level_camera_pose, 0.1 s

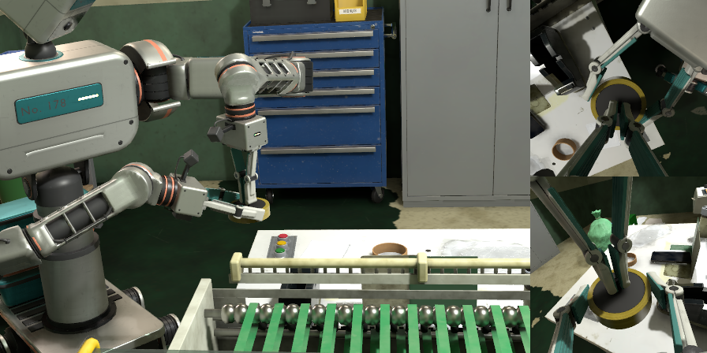R -82 643 1595, 86 38 34, 37 0 -93, 90. L -81 617 1595, 0 100 2, -66 -1 75, 5. Camera 837, -2 34 94, 100 7 0
R480661649586538534537500407090 L480654649500600502434499575005

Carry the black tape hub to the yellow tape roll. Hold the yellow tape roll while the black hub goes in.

R480661649586538534537500407083 L480654649500600502434499575000
